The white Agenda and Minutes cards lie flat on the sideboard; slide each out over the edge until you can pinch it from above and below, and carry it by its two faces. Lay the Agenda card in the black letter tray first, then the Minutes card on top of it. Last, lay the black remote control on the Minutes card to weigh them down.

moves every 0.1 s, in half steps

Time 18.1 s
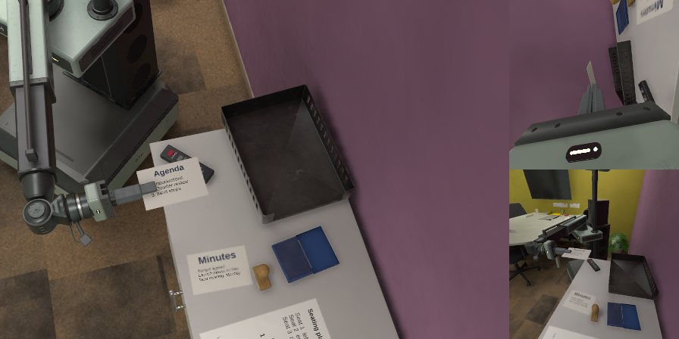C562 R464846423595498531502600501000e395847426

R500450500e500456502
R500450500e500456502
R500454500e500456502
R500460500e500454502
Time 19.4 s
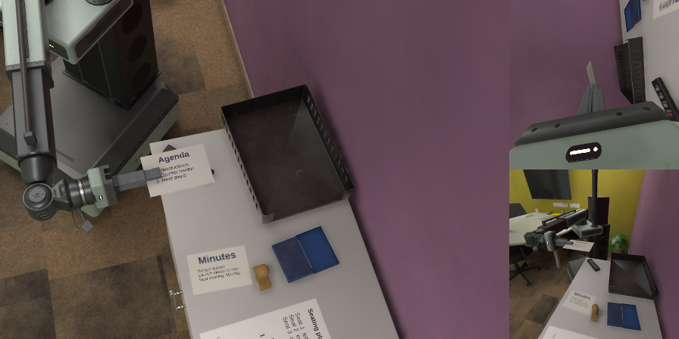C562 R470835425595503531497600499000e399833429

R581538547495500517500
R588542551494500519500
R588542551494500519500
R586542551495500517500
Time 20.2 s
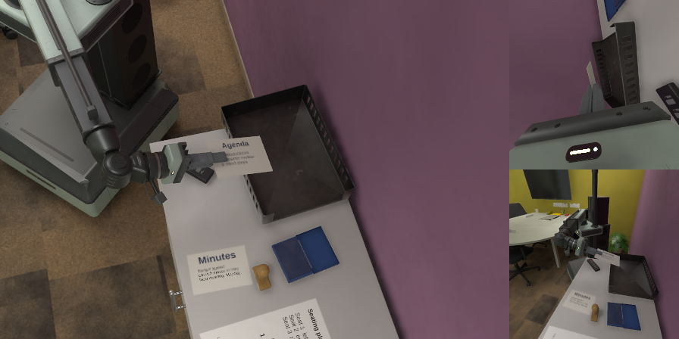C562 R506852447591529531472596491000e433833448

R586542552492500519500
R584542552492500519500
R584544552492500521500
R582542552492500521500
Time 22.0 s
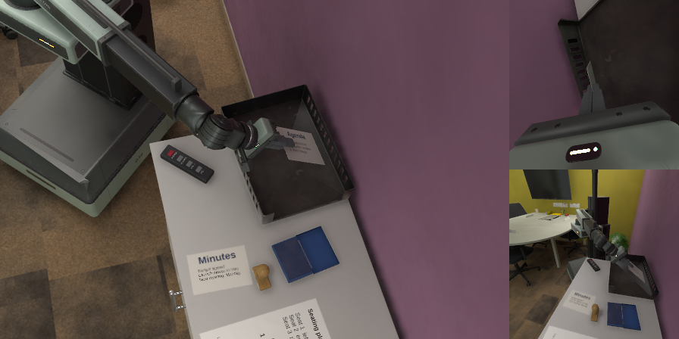C562 R547874470574562526441578479000e479833469

R500500500500500500540
R500500500500500500540
R500500500500500500516
hold
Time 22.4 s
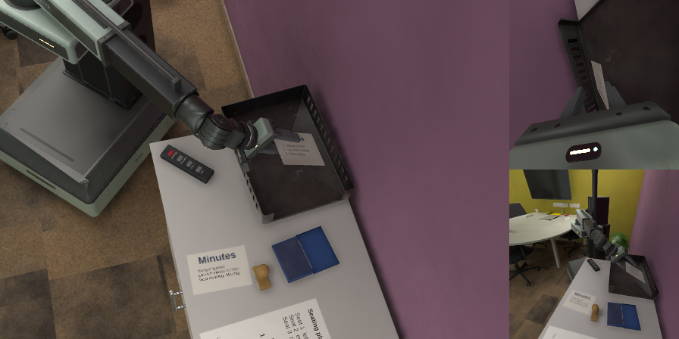C562 R547874470574562526441578479046e479833469

R500502500500500502500
R496512499497500508500
R492526499495500515500
R487538495492502523500
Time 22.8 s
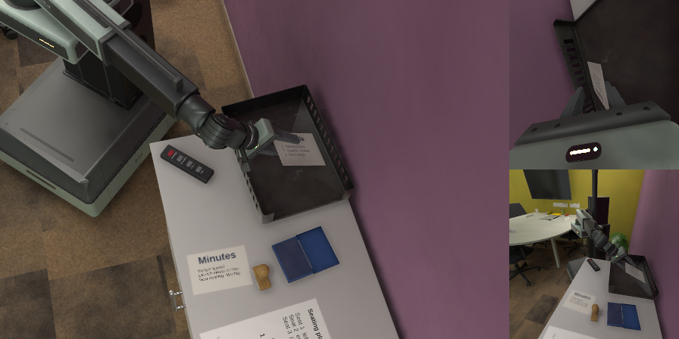C562 R547877470571566525437575478046e481833470

R483546493489502526500
R477542492491500527500
R475536491492500523500
R473522491495500515500
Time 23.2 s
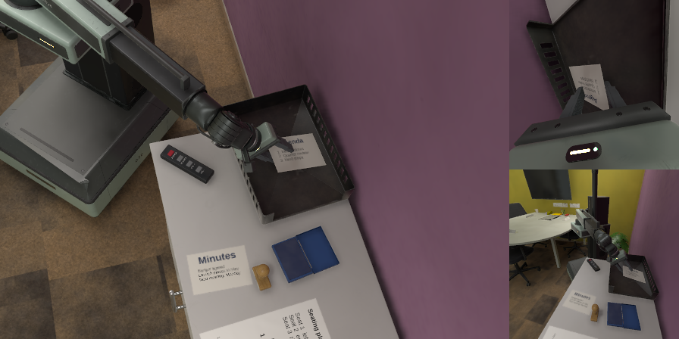C562 R542885468557579520425561474046e485832471

R473510491
R477504492500500502500
R483502495
hold
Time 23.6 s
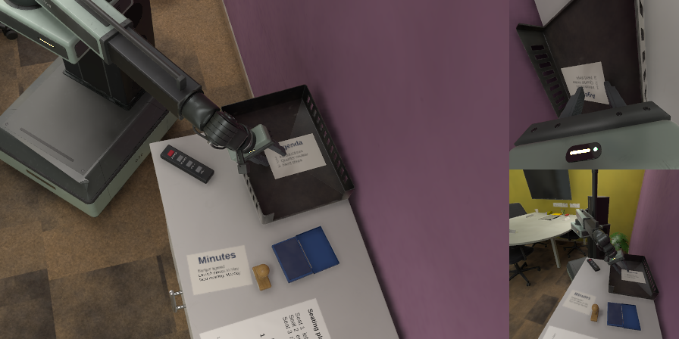C562 R538887467555581519423558473046e482832471

hold
hold
R499488496504500491500
R497472493506500481500
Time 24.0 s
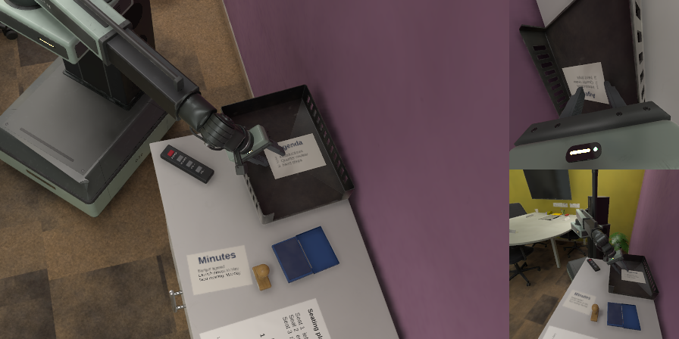C562 R537886466557580520424560474046e481832470

R494456489509500471500
R490444486512500468496
R481438468512500466500
R475436451512502468490
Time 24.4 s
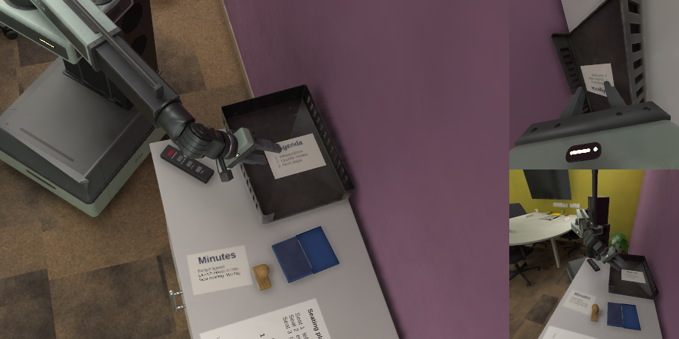C562 R534874461574562525441579480036e469833464

R468448431509504475500
R463464414505506483493
R463482404503506492500
R466494400500508498494
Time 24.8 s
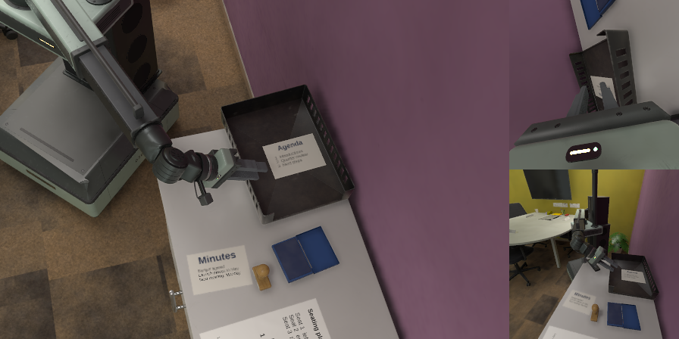C562 R526868443581553524449585485023e458833449

R466502398500508502500
R466506400499506504494
R466508400499506504500
R466508400497508504494
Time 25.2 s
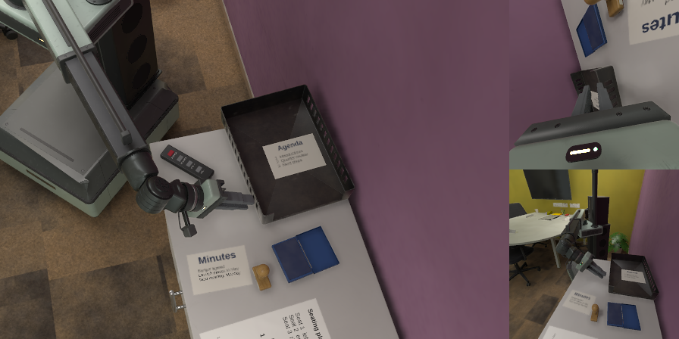C562 R519869422581554520447584487011e452833431

R465508402497508504500
R464508400499508506497
R464510400499506506500
R465508402499506506495
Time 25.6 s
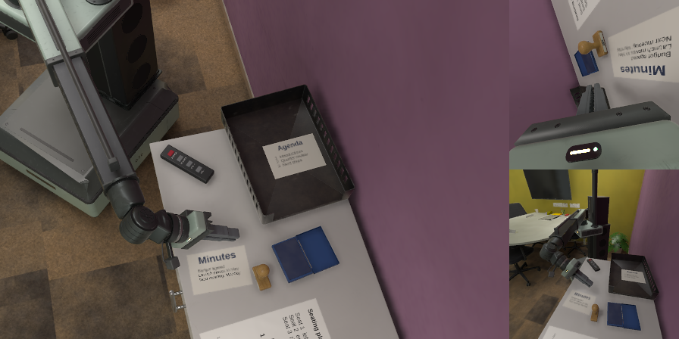C562 R511871401580557516444582489000e446833414

R473506418497506504500
R477504437497506504500
R486502465500504502500
hold
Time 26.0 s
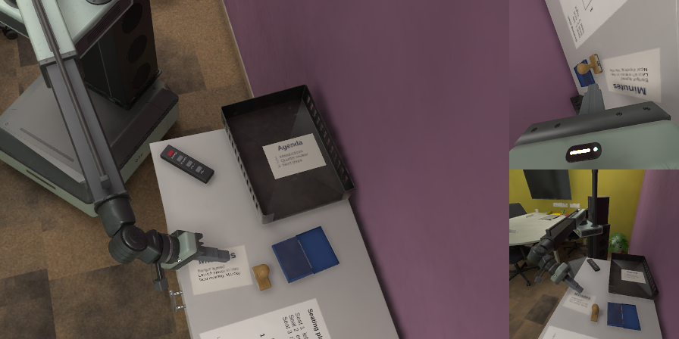C562 R507872389580559514442581490000e443832403

hold
hold
R500502500
R500512500e500512500
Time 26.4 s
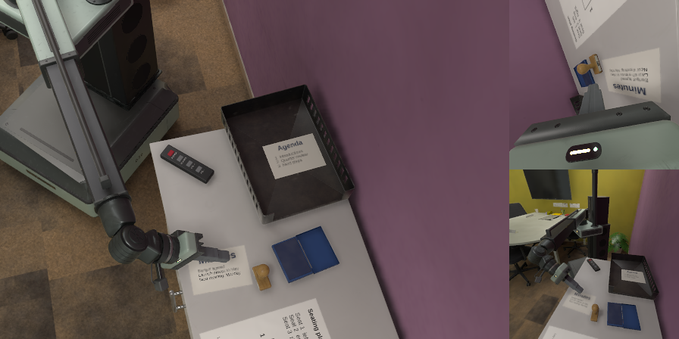C562 R507872389580559513442581490000e443832403

R500526500e500528500
R502542500e502538500
R502552500e504544501
R500552500e504546501
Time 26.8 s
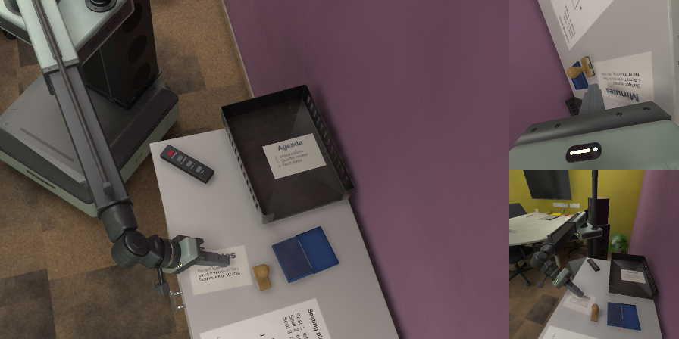C562 R507881389579559513441580490000e443840403

R498544500e498546500
R498530500e496534499
hold
hold
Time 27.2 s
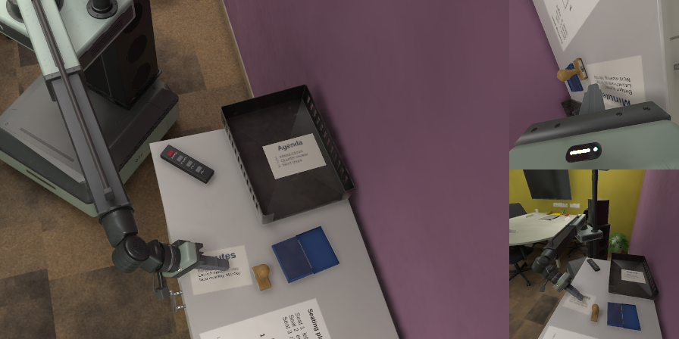C562 R507886389580559513442581490000e443847403

hold
hold
R502512502499500506500
R502522502498500512500
R502526502497500514500
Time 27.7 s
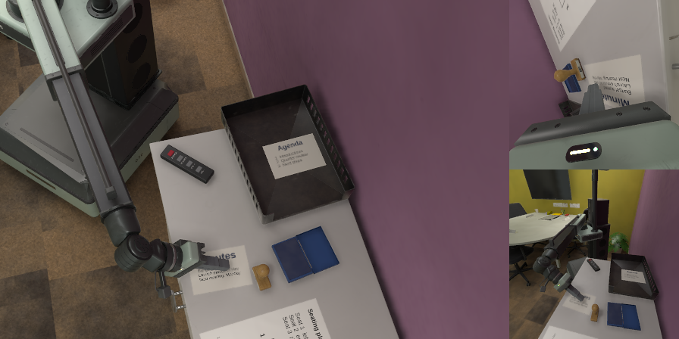C562 R507888390577562513439578490000e444847403

R500526502497500514500
R496518499498500510500
R488510498499500506500
R473504493
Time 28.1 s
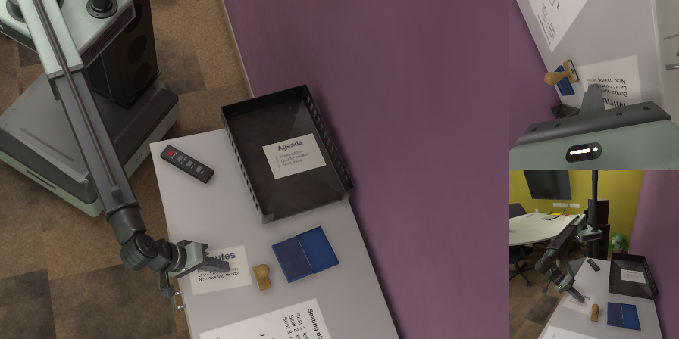C562 R507892390573567512434574489000e447847404

R457504488
R448504484
R448506484
R450506485
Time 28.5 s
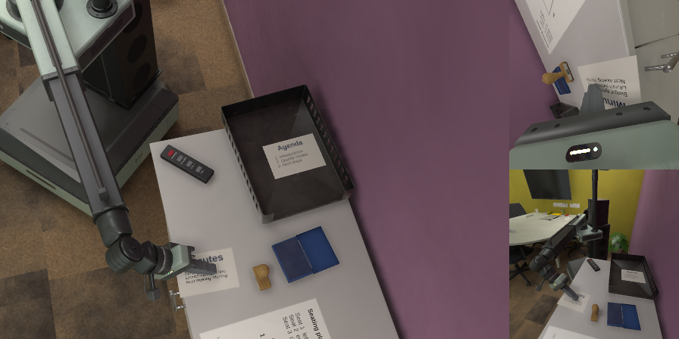C562 R498891388573567512434574489000e439847402

R450506485
R456506486
R465506490
R477506492
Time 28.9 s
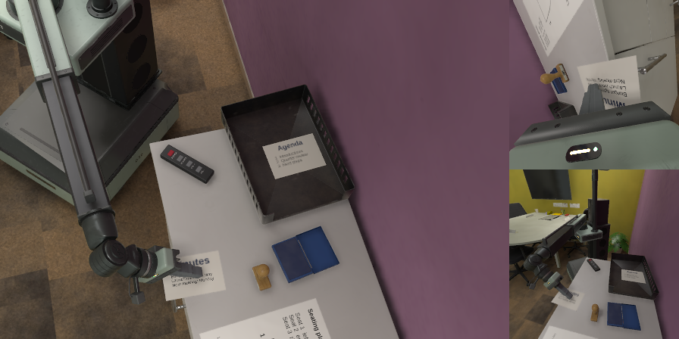C562 R490891386573567512434574489000e431847400

hold
hold
hold
R494486497501500492500
R491466496504500480510
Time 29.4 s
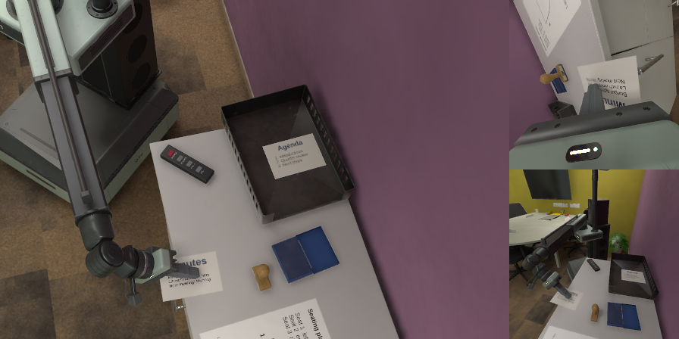C562 R489891385574566512435576489000e429847400

R482446497505498470500
R475430493507498465518
R465422490507498463500
R461416491507498461527
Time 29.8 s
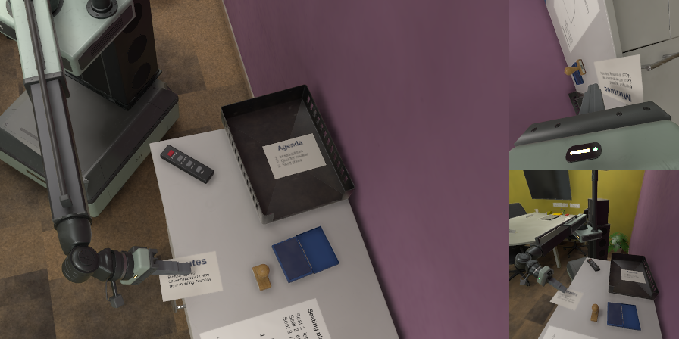C562 R485880384586549515452587492000e417847397

R455412492507496461500
R449410491507496461535
R441406487508498459500
R437406486507498461540
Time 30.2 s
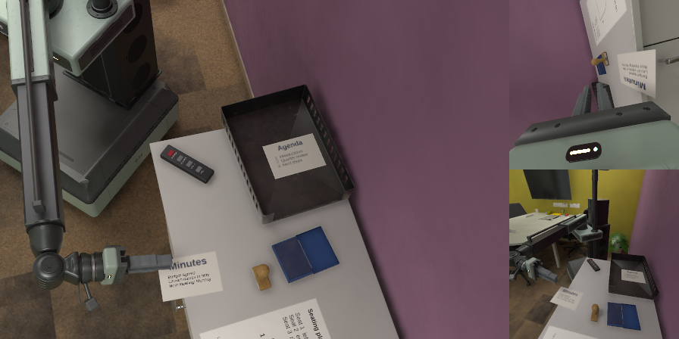C562 R473860382596520519481598496031e403847393

R441418489507498465500
R453436491507498473500
R472460495505498485500
hold
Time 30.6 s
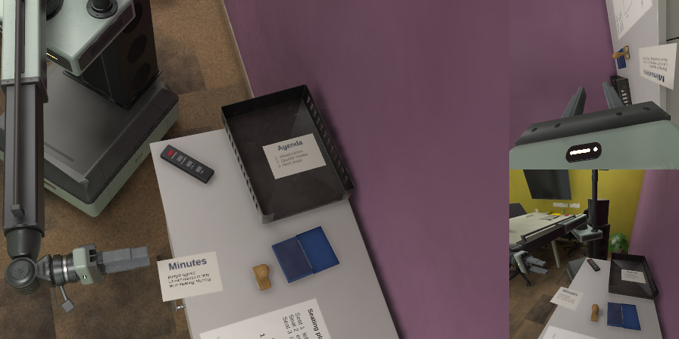C562 R463847380598501521499600500040e393847391

hold
hold
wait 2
R498502500
R498510500e498510500
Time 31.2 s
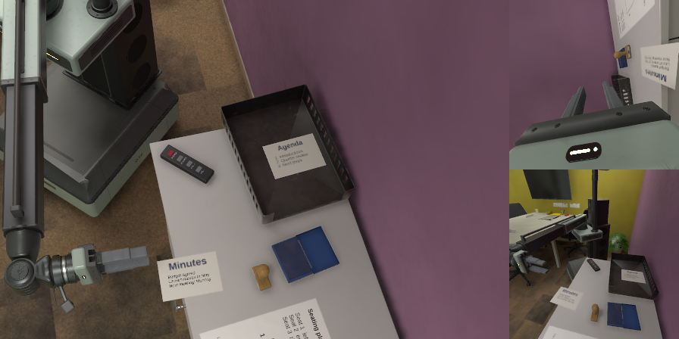C562 R463847380598500521500600500040e393847390

R500522500e500524500
R500536500e500536500
R500544500e500542500
R500554500e500546500
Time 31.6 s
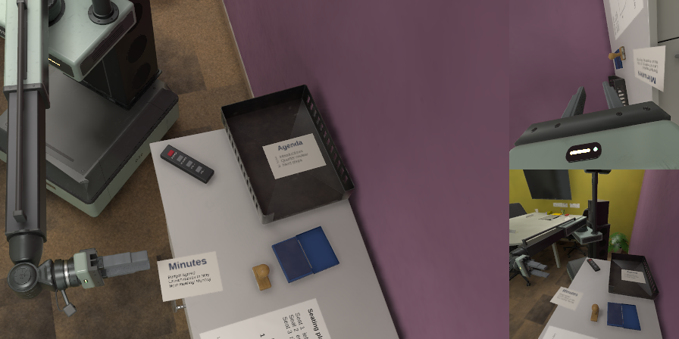C562 R463855380598500521499600500040e393853390

R500556500e500546500
R500554500e500546500
R500548500e500544500
R500550500e500544500
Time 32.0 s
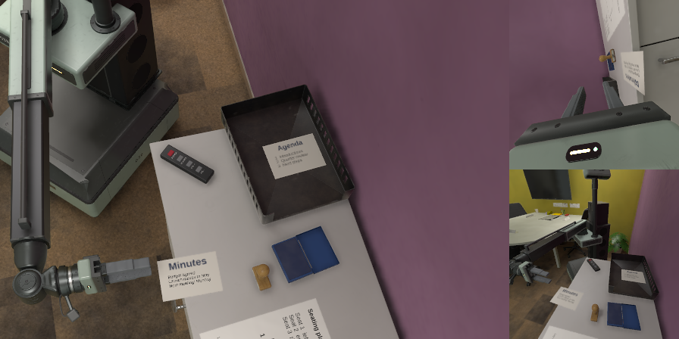C562 R463866380598501521499600500040e393863390

R500550500e500544500
R500552500e500546500
R500548500e500544500
R500550500e500544500
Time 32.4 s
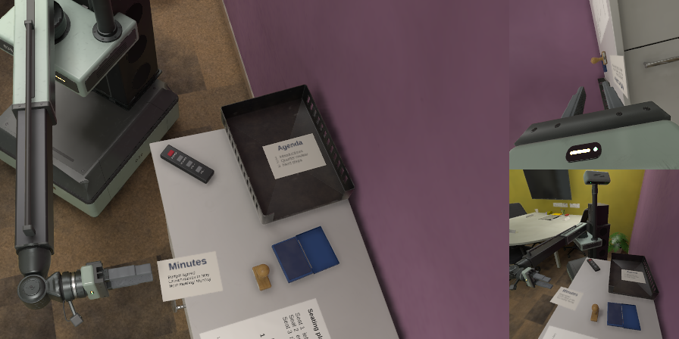C562 R463876380598502521498600500040e393873390

R500550500e500544500
R500550500e500546502
R500548500e500546502
R500546500e500544502
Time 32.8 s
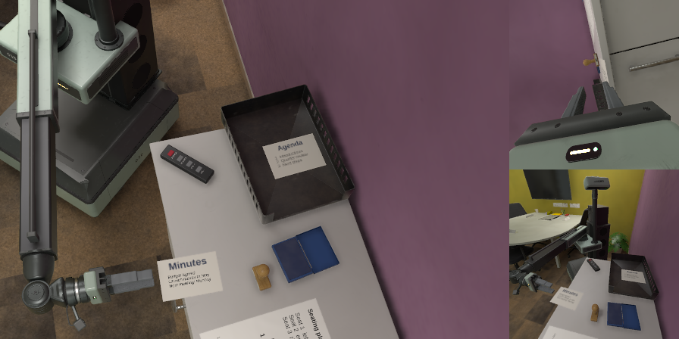C562 R463886380598502521498600500040e393883390

R500546500e500546502
R500538500e500546502
R500528500e500534502
R500514502e500518502
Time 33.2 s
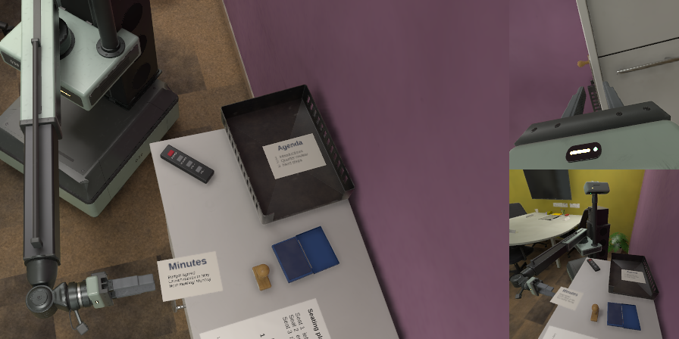C562 R463893380598500521500600500040e393892390

hold
hold
hold
R502500500
R514500503
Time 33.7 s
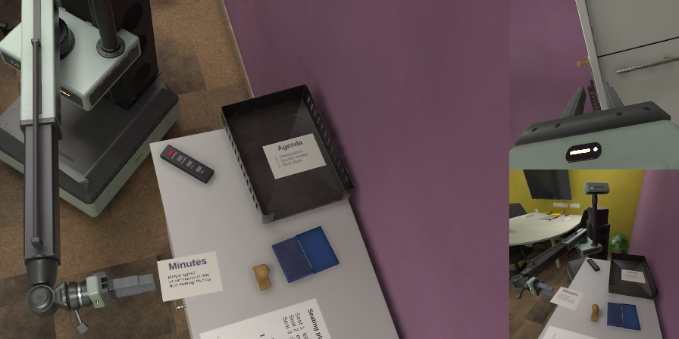C562 R463893380598500521500600500040e393893391

R528500505
R539500509
R545500510
R541498508
